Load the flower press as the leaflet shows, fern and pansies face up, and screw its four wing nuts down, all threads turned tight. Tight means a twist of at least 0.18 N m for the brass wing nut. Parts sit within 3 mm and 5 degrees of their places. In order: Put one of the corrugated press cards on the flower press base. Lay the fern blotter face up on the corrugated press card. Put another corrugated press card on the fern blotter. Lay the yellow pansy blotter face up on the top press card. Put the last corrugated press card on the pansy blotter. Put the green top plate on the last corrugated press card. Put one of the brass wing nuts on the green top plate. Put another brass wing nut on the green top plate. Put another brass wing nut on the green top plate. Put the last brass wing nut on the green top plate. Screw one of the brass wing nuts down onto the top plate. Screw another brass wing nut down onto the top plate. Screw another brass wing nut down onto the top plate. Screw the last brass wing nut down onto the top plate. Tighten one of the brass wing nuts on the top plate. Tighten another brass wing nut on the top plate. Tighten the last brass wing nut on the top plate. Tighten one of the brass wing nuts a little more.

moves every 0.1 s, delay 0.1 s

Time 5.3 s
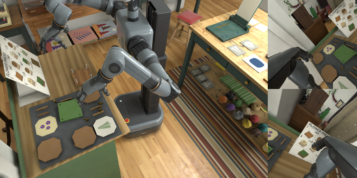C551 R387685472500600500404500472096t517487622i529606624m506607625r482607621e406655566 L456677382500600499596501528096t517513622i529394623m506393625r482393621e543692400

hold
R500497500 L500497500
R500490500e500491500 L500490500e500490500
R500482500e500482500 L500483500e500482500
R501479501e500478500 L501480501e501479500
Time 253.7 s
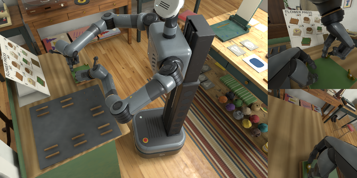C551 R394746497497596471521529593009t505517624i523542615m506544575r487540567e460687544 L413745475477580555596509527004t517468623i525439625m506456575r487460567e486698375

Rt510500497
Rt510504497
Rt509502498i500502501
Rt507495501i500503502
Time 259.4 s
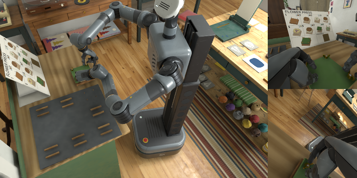C551 R421746506472594480585534541010t514516623i523542615m506544575r487540567e471680566 L413745476477580555596509527004t517467623i525439625m506456575r487460567e486698375

R498507498500509499500
R499505496500520500500
R499502495500529500500
R499501495500533500500
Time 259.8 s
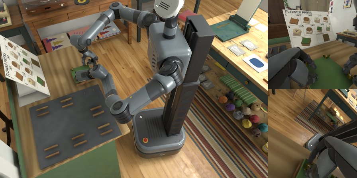C551 R421748505470594485590533527010t514516623i523542615m506544575r487540567e471681566 L413745476477580555596509527004t517467623i525439625m506456575r487460567e486698375

R498501494499533499500e502499502
R497501494499533499500t501498500i500501500e503497504 Lt486519502
R497502494500533500500t500497500
R496502494500532500500t500495500
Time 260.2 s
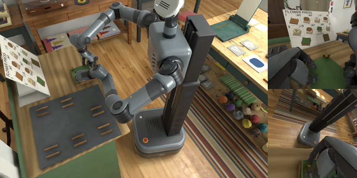C551 R421747503466594500592533481011t512515623i523542615m506544575r487540567e472681567 L413745476477580555596509527004t517468623i525439625m506456575r487460567e486698375

R495501495499532499500t500498501i500501501
R494501496499533499500t501501501 Lt486519500
R494502496500533500500t502504501i500500501 L501520500
R493502496500533500500
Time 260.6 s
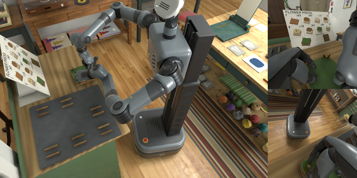C551 R420747501470594516573533440015t512512624i523543616m506544575r487540567e473682568 L413744475477580555596509527003t517467624i525439625m506456575r487460567e486698375

R493502496500533500500e504496505 L501519500
R492502497499533499500 Lt486519500
R493502498499528499500
R495502499500520500500t502503498i500499498 Lt486519499
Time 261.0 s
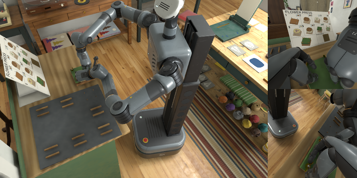C551 R418747500481594528536534413013t512514624i523543616m506544575r487540567e474681570 L413744475477580555596509527003t517467624i525439625m506456575r487460567e486698375

R496502500500514500500t502502498i500498497
R496502500500511500500t502501498
R496501499500510500500i500500501 Lt487518500
R497501499500511500500t501500500i500501502 Lt487518501
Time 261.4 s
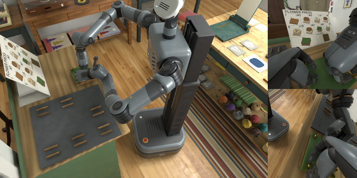C551 R417748500489594532514533407011t513515622i523542614m506544575r487540567e475681570 L413745476477580555596509527004t517468622i525439625m506456575r487460567e485698375

R496501500500515500500t501503501i500502503
R494502500500523500500t502509502 L501518499t487517502
R493502501500530500500t503514501
R492502501499533500500t504514501i500500499
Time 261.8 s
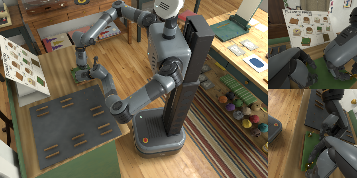C551 R416747500496594534491534406011t513515623i523543617m506544575r487540567e475681571 L413745476477580555596509527004t517468622i525439625m506456575r487460567e485698375

R493502501499527500500t503508501i500499499e502497502
R500502499500490500500t502500501i500499498e499500499
Rt501492501i500498498 Lt487517502
Rt499483499
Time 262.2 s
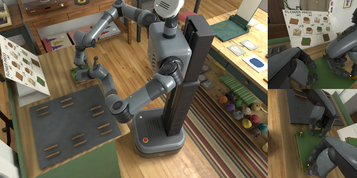C551 R415747501504594534469533411006t513521625i523543616m506544575r487540567e476680572 L413745476477580555596509527004t517467623i525439625m506456575r487460567e485698375

Rt498480497
Rt499488497i500500501 Lt488517501
R497501501500505499500t501504499
R494501501500517499500t502512500
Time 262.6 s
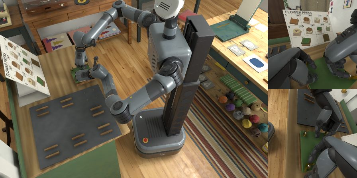C551 R415747500501594534476533409024t512503623i523542615m506544575r487540567e476681572 L413744476477580555596509527003t517467624i525439625m506456575r487460567e485698375

R492502502500528500500
R492503502500532500500t501507500
R493502503499532500500t501505500
R493502504499532500500t502508500i500501500
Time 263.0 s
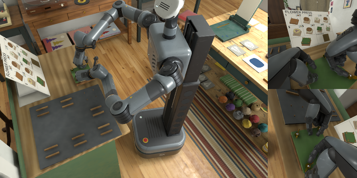C551 R414747501513594532447534422014t513512623i523542615m506544575r487540567e476681572 L413744476477580555596509527003t517467623i525439625m506456575r487460567e485698375

R493502504500532500500t503510500 Lt488518500
R494502504500532499500
R495502504500533499500t502505501e499500499
R495502505500533500500t501501501e499500499
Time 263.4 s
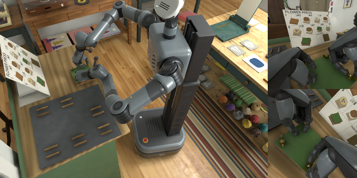C551 R413747502526594522417533455009t513518623i523543615m506544575r487540567e477682572 L413745476477580555596509527004t517467623i525439625m506456575r487460567e485698375

R496502505500532500500t501499501e499501499
R497502505500532500500t500495501i500499500e498501498
R498502505500532500500t500491500
R499502505500532499500t500489500 Lt488517502
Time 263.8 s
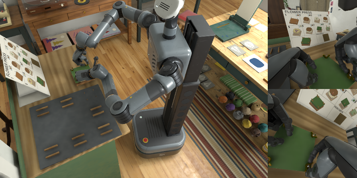C551 R412747504533594507406533499011t512516624i523543615m506544575r487540567e476682572 L413745476477580555596509527004t517467622i525439625m506456575r487460567e485698375

R500502505500533499500t500489499 Lt488517502
R500502505500533499500i500500499
R501502506501532499500t501502499
R501502507501532499500t502510499i500500498
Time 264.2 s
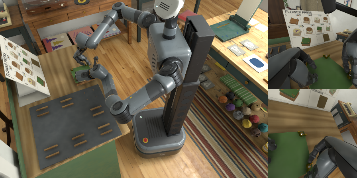C551 R412747506532594490416533543023t512504624i523542616m506544575r487540567e475684571 L413745475477580555596509527004t517468623i525439625m506456575r487460567e485698375

R502502506500532500500t502511500
R503502505500532500500t502511499i500499499e497502496
R503502505500532500500t503516499i500498501e497499497 Lt488516502
R503502505500532499500t504520498i500496500e497503496
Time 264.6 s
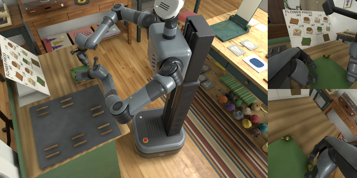C551 R414747507524594477445533576018t513509623i523543614m506544575r487540567e474686569 L413745475477580555596509527004t517468623i525439625m506456575r487460567e486698375

R504502506500533499500t505522498i500494499e498505497 Lt487516502
R506503505500532499500t502519499e499504498 L501519501
R507503504500527499500t500506501 Lt486515500
R506503503500515498500 L501519501
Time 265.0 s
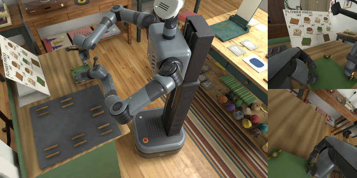C551 R415747508510594468486533593001t516525623i523541616m506544575r487540567e473687568 L413744475477580555596509527005t518468625i525439625m506456575r487460567e486698374

L501519500
hold
Lt486514500
R503503500500502500500 L502518498t485514500
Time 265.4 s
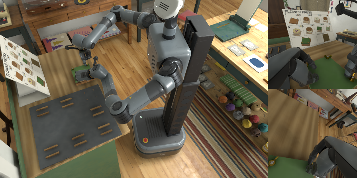C551 R415747509506594467500533594001t516525624i523540616m506544575r487540567e473687567 L413745476478580555596508527005t518469624i525439625m506456575r487460567e485698375

R504503500500509500500
R505503500500515499500 Lt485514500
R506503500500518499500 Lt485514500
R506503499500515499500t497483499i501505501
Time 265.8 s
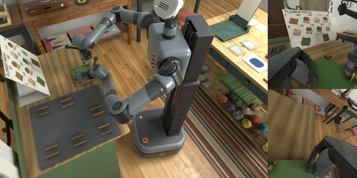C551 R416747509502594466509533594000t516525624i523540615m506544575r487540567e473688567 L413745476478580555596508527004t518468624i525439625m506456575r487460567e485698375

Rt496477498i501507501
R503502499500501499500t496478498 Lt484513500
Rt499494499i501508502 L501518498
Rt501506501i501509504 Lt484512500
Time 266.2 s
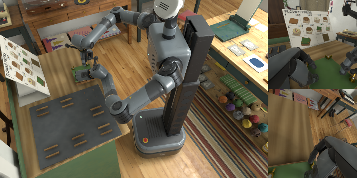C551 R417747509497594467525533591018t513507623i523541613m506544575r487540567e473689566 L413745476478580555596508527005t518469624i525439625m506456575r487460567e485698375

Rt501509501i501510506
Rt501507500i501508505
R499501500500500500500t500504500i500506505
Rt500502500i500503504 Lt483511500
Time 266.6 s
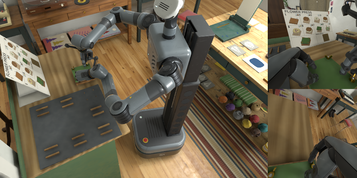C551 R416747508497594467525533591014t514513623i523543615m506544575r487540567e472689566 L413745476478580556596508527005t518469624i525439625m506456575r487460567e485698375

Ri500501502 Lt483511499
Ri500498500
Ri499493496
R498501498500498500500i499490494
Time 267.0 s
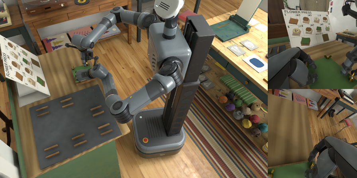C551 R417747509496594467526533591013t514515623i524546618m506544575r487540567e473689566 L413745477478580555596509527003t516467623i525439625m506456575r487460567e485698375

R498502498500493499500i499488492
R499501497499487499500i499489492 L500518495t485512501
R498498496499485500500
R498494496499486500500i499492494 Lt486512501
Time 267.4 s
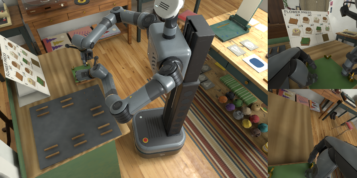C551 R417748510500594467518533593011t514515623i523542615m506544575r487540567e473689567 L413745477478580555596509526004t516467622i525439625m506456575r487460567e485698375

R498489497500488499500i500500499
R496484499500490500500i500507504
R496489501500494500500i500508505 L499518497
L499519496t486513501
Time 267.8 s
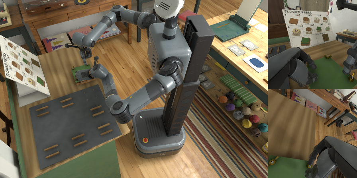C551 R417743508505594467503533594008t514515623i523535610m506544575r487540567e473686568 L413745476477580555596509527003t517467623i525439625m506456575r487460567e485698375

R498501499i500503502 L499519496
Lt486514501
hold
hold
